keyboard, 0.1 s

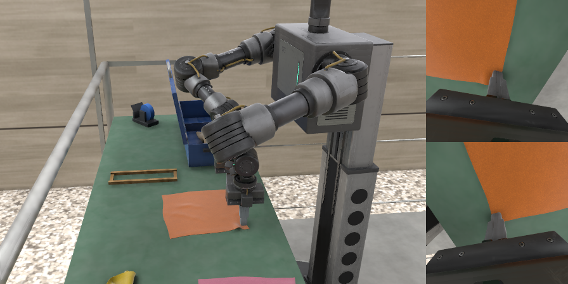R 61 772 1306, -1 100 -1, -99 -1 -10, 0. L 95 772 1110, -1 100 0, 99 1 11, 0. Base. Camera 786, 0 41 91, 100 0 0

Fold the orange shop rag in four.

R> d10 w2 L> d11 w2
